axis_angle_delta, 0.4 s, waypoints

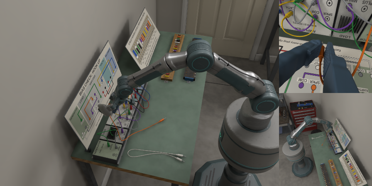R 756 171 181, 38 -4 -92, 9 100 -1, 10. Base. Camera 252 995 1328, 26 -63 -73, -94 -33 -5

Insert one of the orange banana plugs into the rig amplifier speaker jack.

position: 1.8 -0.2 -6.2; rotation: 0.58 -0.18 -0.79 6.1; gripper: 0.0
base: 0.0 0.0 0.0
